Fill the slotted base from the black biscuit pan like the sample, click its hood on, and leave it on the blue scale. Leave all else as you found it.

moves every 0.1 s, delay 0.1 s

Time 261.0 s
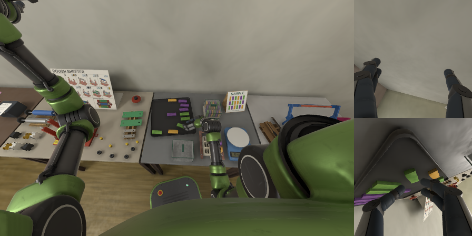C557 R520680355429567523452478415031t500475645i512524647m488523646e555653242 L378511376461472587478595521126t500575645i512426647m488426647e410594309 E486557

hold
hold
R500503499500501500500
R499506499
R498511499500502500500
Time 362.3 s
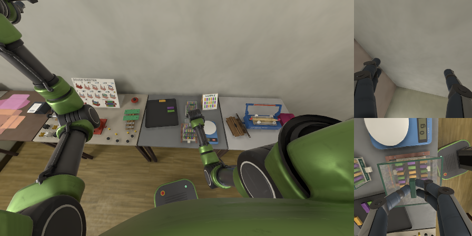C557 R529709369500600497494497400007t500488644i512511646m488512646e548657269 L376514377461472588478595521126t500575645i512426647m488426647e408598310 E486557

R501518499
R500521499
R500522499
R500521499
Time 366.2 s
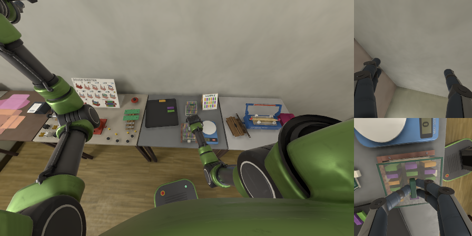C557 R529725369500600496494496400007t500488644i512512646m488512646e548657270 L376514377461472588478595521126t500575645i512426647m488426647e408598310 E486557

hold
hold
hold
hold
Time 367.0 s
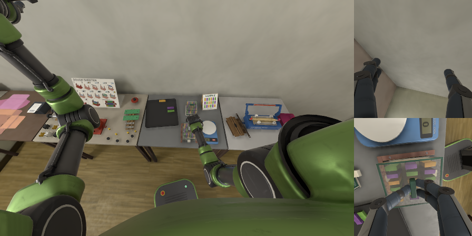C557 R529725369500600496494496400007t500488644i512512646m488512646e548656270 L376514377461472588478595521126t500575645i512426647m488426647e408598310 E486557

R506488501500503500500
R511484502500505500500
R520481504500506500500
R528480507499507500500
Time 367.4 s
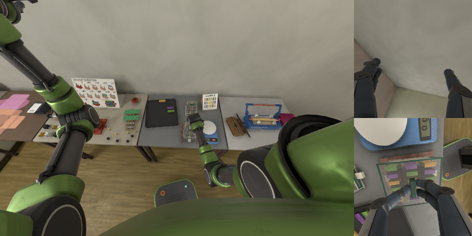C557 R531721370499600496490496401007t500488644i512512646m488512646e548656270 L376514377461472588478595521126t500575645i512426647m488426647e408598310 E486557

R538480510499508500500
R546481513499509500500
R554484516499510500500
R559487517499511500500
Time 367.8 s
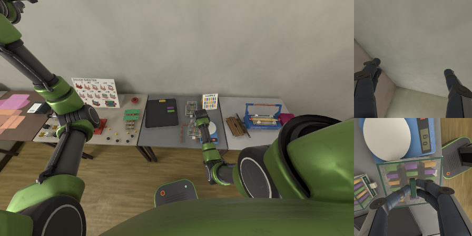C557 R544715374499600495481495402007t500488644i512512646m488512646e550656272 L376514377461472588478595521126t500575645i512426647m488426647e408598310 E486557

R560491517500511500500
R557494515500510499500
R550498513500509499500 L501499498
R542501511499509499500
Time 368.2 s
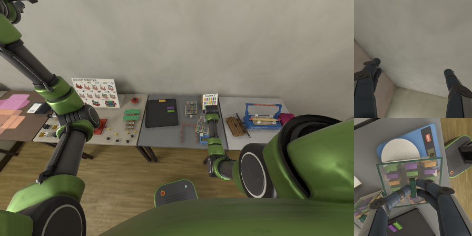C557 R563713379498600495469494405007t500488644i512512646m488512646e552655278 L376514377461472588478595521126t500575645i512426647m488426647e408598310 E486557

R533505509499508500500
R525509506500507500500
R516511504500505500500
R508511501
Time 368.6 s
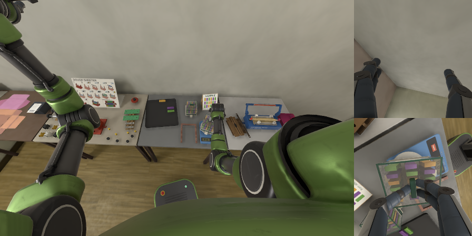C557 R574715383497600494461493408007t500488644i512512646m488512646e555653284 L376514377461472588478595521126t500575645i512426647m488426647e408598310 E486557

R503509500
R500507499
R500506499i500487495
R499505499
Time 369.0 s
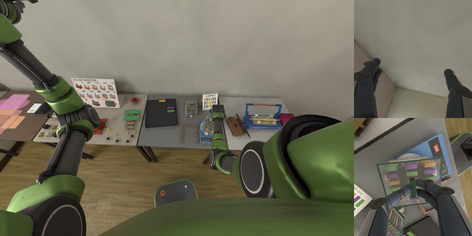C557 R575719383497600494459493409007t500488644i512512646m488512646e556653285 L376514377461472588478595521126t500575645i512426647m488426647e408598310 E486557

R500504499
R500502498
R500502498500501500500
hold
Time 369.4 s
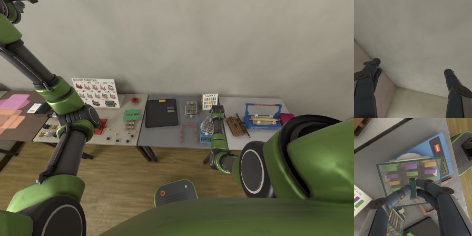C557 R575720383497600494459493409007t500488644i512512646m488512646e556653285 L376514377461472588478595521126t500575645i512426647m488426647e408598310 E486557

hold
R500501498500500500500
hold
hold
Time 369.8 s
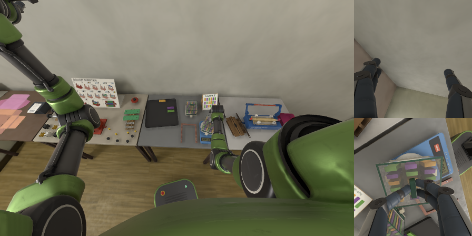C557 R575720383497600494458494409007t500488644i512512646m488512646e556653286 L376514377461472588478595521126t500575645i512426647m488426647e408598310 E486557

R500499499
hold
hold
hold
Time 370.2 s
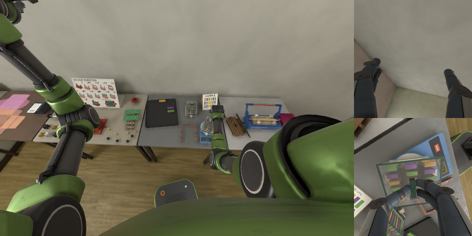C557 R575720383497600494459493409007t500488644i512512646m488512646e556653285 L376514377461472588478595521126t500575645i512426647m488426647e408598310 E486557

R500499499
hold
hold
hold
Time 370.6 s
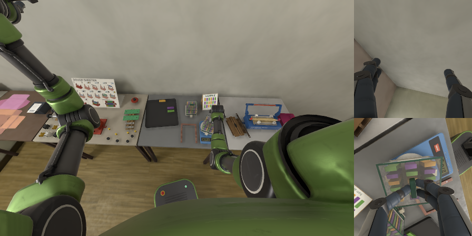C557 R575720383497600494459493409007t500488644i512512646m488512646e556653285 L376514377461472588478595521126t500575645i512426647m488426647e408598310 E486557

hold
hold
hold
hold
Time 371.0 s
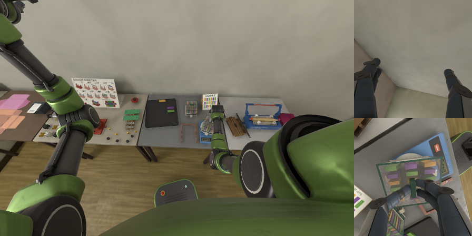C557 R575720383497600494459493409007t500488644i512512646m488512646e556653285 L376514377461472588478595521126t500575645i512426647m488426647e408598310 E486557

Rt500511496i500490496m500491497
Rt500504499i500496499m500496499
Rt500499500i500501500m500501500
Rt500498500i500502500m500502500
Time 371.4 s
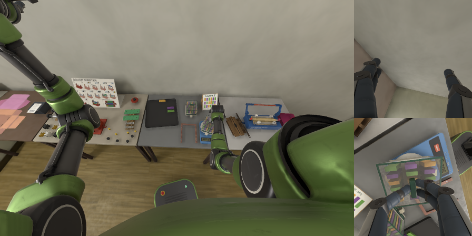C557 R575720383497600494459493409008t500488644i512512647m488513646e556653285 L376514377461472588478595521126t500575645i512426647m488426647e408598310 E486557

Rt500497500i500503500m500503500
hold
Ri500502500
Rt500498500i500503500m500502500
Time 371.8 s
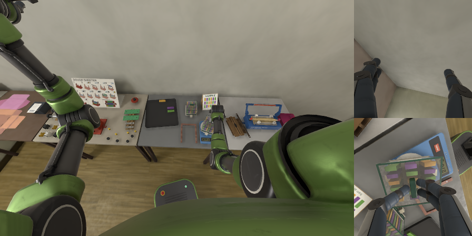C557 R575720383497600494459493409014t500485645i512515647m488516646e556653285 L376514377461472588478595521126t500575645i512426647m488426647e408598310 E486557

Rt500496501i500504500m500503500
R500497498t500489501i500510500m500510500
R500494498
R501485495
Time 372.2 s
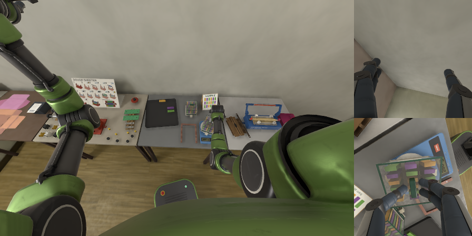C557 R575719383497600494459493409027t500477645i512522647m488522646e556653285 L376514377461472588478595521126t500575645i512426647m488426647e408598310 E486557

R502475492
R504465483
R506460474
R508463466
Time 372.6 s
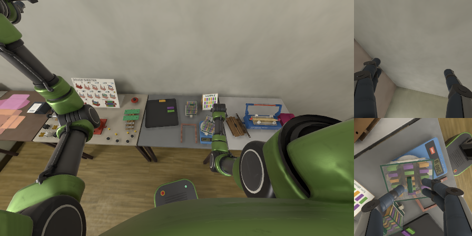C557 R576711380497600494458494409036t500473646i512526647m488526646e556654282 L376514377461472588478595521126t500575645i512426647m488426647e408598310 E486557

R509469463
R508479467
R506487474
R504493484
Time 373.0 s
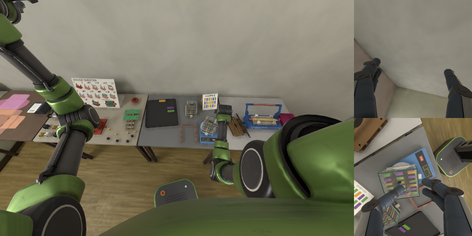C557 R579702369497600495459494409036t500473646i512526647m488526646e555656273 L376514377461472588478595521126t500575645i512426647m488426647e408598310 E486557

R502497491
hold
hold
hold
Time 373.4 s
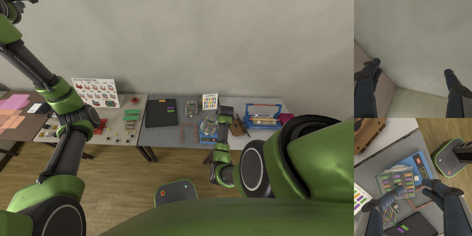C557 R579701366497600494459494409036t500473646i512526647m488526646e554657270 L376514377461472588478595521126t500575645i512426647m488426647e408598310 E486557

hold
hold
hold
hold
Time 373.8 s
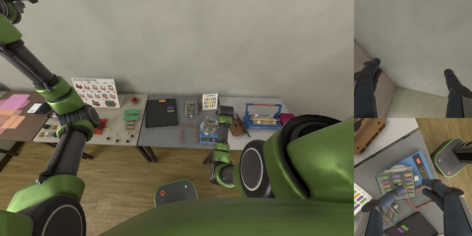C557 R579701366497600494459493409036t500473646i512526647m488526646e554657270 L376514377461472588478595521126t500575645i512426647m488426647e408598310 E486557

hold
hold
hold
hold
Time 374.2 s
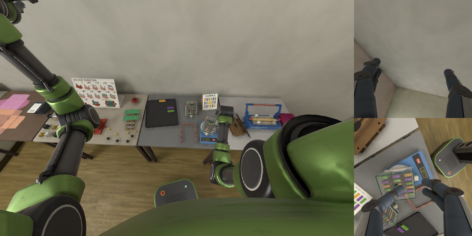C557 R579701366497600494459493409036t500473646i512526647m488526646e554657270 L376514377461472588478595521126t500575645i512426647m488426647e408598310 E486557

done
